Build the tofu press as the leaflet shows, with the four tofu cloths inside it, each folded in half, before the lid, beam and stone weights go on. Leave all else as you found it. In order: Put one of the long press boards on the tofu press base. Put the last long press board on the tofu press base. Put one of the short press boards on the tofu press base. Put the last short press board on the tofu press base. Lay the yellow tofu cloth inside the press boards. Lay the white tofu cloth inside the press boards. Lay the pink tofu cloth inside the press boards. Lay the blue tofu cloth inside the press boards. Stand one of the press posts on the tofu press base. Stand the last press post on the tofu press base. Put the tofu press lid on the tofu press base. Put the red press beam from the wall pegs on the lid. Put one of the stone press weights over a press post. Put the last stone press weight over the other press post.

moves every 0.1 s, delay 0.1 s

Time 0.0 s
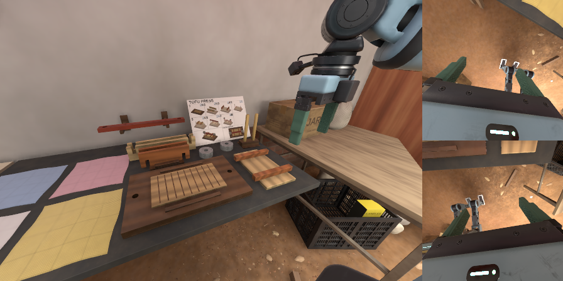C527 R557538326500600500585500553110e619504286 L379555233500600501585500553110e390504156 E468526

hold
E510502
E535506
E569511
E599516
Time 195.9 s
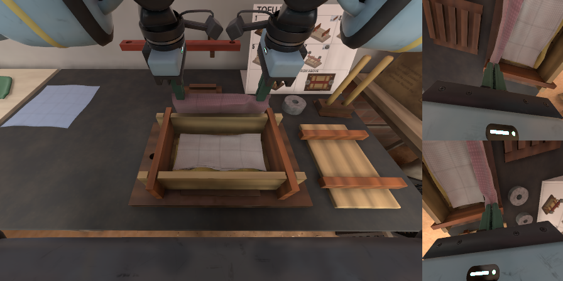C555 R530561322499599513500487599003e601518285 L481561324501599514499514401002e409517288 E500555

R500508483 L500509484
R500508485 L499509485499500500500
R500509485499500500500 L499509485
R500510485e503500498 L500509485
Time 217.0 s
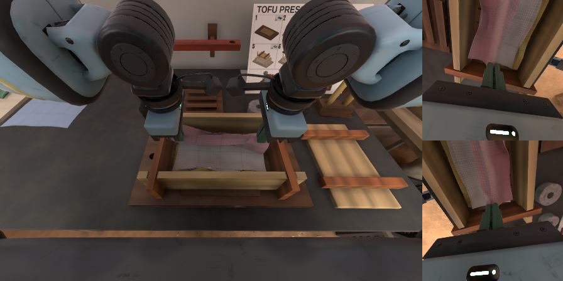C555 R530574299499599512500488599003e607522283 L481574302501599513499513401002e403522287 E500555

R500510487499500500500 L500509487499500501500
R500510489 L499510488
R500509491 L499510490
R500509492 L500510492
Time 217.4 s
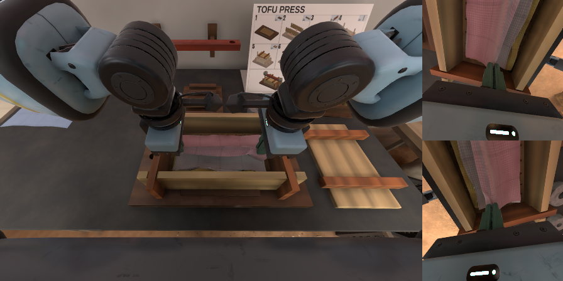C555 R530578294499599511500489599003e608524283 L481578296500599512499512401002e403524288 E500555

R501510493 L500509493e499502500
R501510494 L500509494e498501500
R500508495 L500509496
R500507495 L500508496
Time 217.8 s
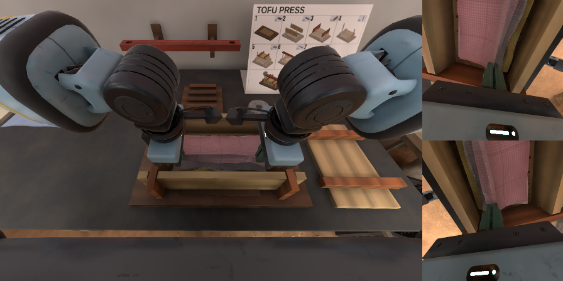C555 R530583291499599511500489599003e608526283 L481583294501599512499512401002e403525288 E500555

R500506495 L500506495
R500505494 L499504493
R500503493499500500500 L499503493499500500500
R500502492 L500502493
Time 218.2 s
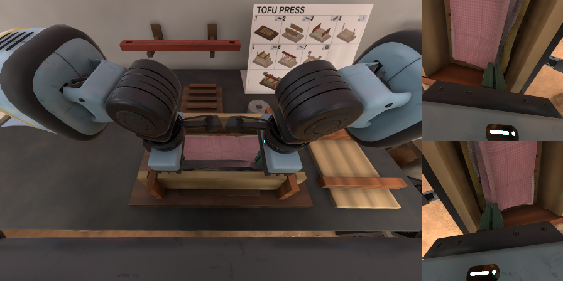C555 R530585289499599511500489599003e608528284 L481585291500599512499512401002e403526288 E500555

R500501493499500499500 L500501493499500500500
hold
R500500499
hold
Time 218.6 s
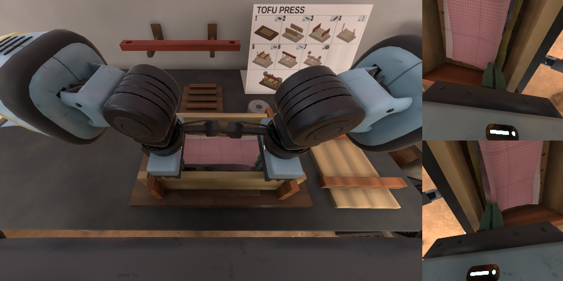C555 R530586286500600510500490600003e607528284 L481586289501599511499511401002e403527288 E500555

L500500500
R501500500500500500512 L500500500500500500512
hold
R500500500
hold
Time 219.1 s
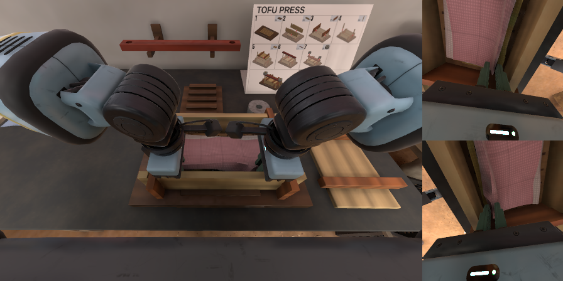C555 R531586286500600510500490600015e608528284 L481586289501599511499511401014e403527288 E500555

hold
hold
R500495500 L500495499
R500490499499500500500 L500490499499500500500
R500486499 L500487499
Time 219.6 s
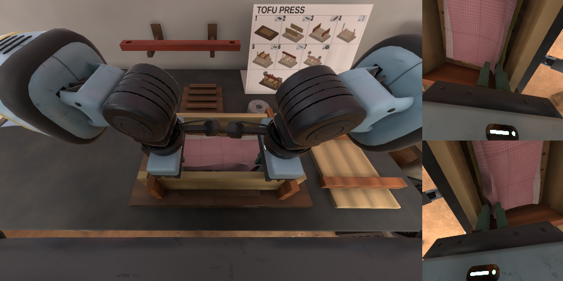C555 R530585286500600510500490600015e607528284 L481585289501599511499511401014e403527288 E500555

R500485500498500501500e501489497 L500485500498500500500e500496500
R500484500 L500484500e498489497
R500484500499500500500 L499484500499500500500
R500485502499500500500 L499485501499500500500
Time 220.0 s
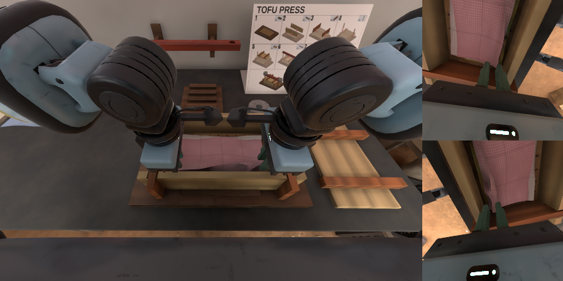C555 R530578286499600507500493600015e608523282 L481578289501600508499508400014e403523287 E500555

R499486505498500500504 L499486505498500500505
R499485511498500500500 L499486512498500500500
R498484518498500500510 L498484518498500500508
R497483524497500500500 L497482523497500500500
